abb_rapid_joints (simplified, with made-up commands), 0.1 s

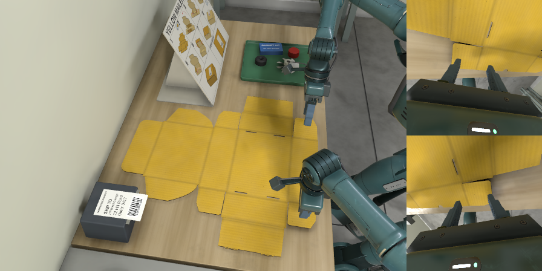R joints 103 41 -106 126 -84 63 84, 351 -75 58, 1 26 -96, -3 -96 -26, 60. L joints 79 73 -79 125 -82 80 50, 358 240 58, -1 -28 -96, -2 -96 28, 60. Torso joints 291. Base. Camera 504 871 909, 12 -69 -72, -99 -17 0
T_ROB_R: MoveAbsJ [103.2,41.2,-106.0,125.6,-84.5,63.2,83.9], v10, fine, tool0;
T_ROB_R: g_MoveTo 59.9;
T_ROB_L: MoveAbsJ [79.0,73.1,-79.4,125.0,-82.3,79.6,49.7], v10, fine, tool0;
T_ROB_L: g_MoveTo 59.7;
Set_torso [291.1];
Set_base [0.0,0.0,0.0];

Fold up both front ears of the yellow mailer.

T_ROB_R: MoveAbsJ [101.8,41.7,-108.3,125.5,-87.3,64.3,83.8], v200, fine, tool0;
T_ROB_L: MoveAbsJ [77.1,74.4,-80.7,123.6,-85.6,80.2,46.6], v200, fine, tool0;
